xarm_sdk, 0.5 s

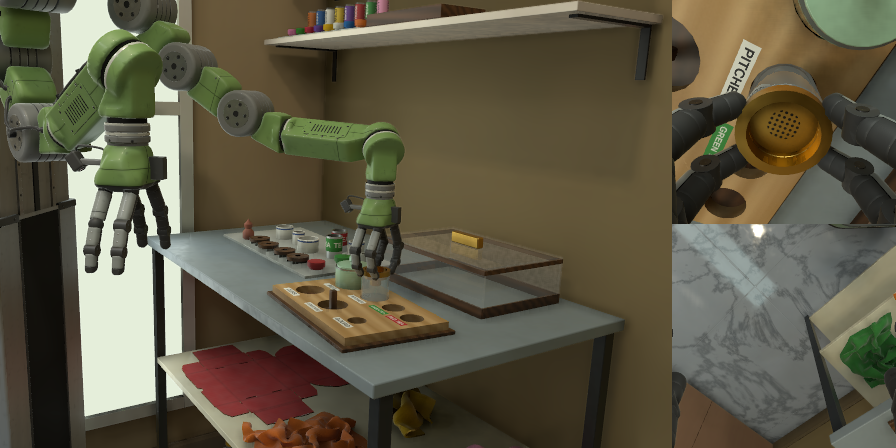R 323 -374 209, 0 0 -100, 0 100 0, 126, tips 18 -74 147, 18 74 147, -18 74 147, -18 -74 147. L 630 85 85, 0 0 -100, 47 88 0, 43, tips 19 29 146, 18 -30 146, -18 -30 146, -18 29 146. Base. Camera 737 -1198 429, -15 97 -19, 99 16 3
right.set_servo_cartesian([323.0, -373.5, 208.9, 179.9, -0.1, -180.0])
right.set_gripper_position(850)
right.move_thumb(18.4, -73.8, 146.7)
right.move_index(18.4, 73.6, 146.7)
right.move_middle(-18.4, 73.6, 146.7)
right.move_ring(-18.4, -73.6, 146.7)
left.set_servo_cartesian([629.8, 85.3, 85.1, 180.0, -0.1, 151.9])
left.set_gripper_position(292)
left.move_thumb(18.9, 29.4, 146.4)
left.move_index(18.4, -29.8, 146.3)
left.move_middle(-18.4, -29.8, 146.2)
left.move_ring(-18.4, 29.1, 146.5)
base.move(0.0, 0.0, 0.0)

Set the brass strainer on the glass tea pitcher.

right.set_servo_cartesian([322.9, -373.4, 209.0, 179.9, 0.0, -180.0])
left.set_servo_cartesian([629.1, 85.7, 83.5, 180.0, -0.1, 151.9])
left.set_gripper_position(388)
left.move_thumb(18.9, 37.2, 146.4)
left.move_index(18.4, -37.3, 146.3)
left.move_middle(-18.4, -37.2, 146.3)
left.move_ring(-18.4, 36.9, 146.5)
base.move(-0.1, 0.0, 0.0)
